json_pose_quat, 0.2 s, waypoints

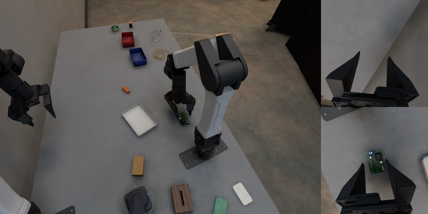R 230 -304 30, -27 3 -96, 8 100 1, 58. L 386 218 131, 0 -5 -100, -1 100 -5, 75. Camera -93 -32 637, 54 -26 -80, -43 -90 0
{"right": {"position": [0.230, -0.304, 0.030], "rotation": [0.139, -0.041, -0.989, -0.010], "gripper": 0.058}, "left": {"position": [0.386, 0.218, 0.131], "rotation": [0.000, -0.004, 1.000, -0.026], "gripper": 0.075}}

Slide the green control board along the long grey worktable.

{"right": {"position": [0.229, -0.303, 0.024], "rotation": [0.137, -0.041, -0.990, -0.009]}}
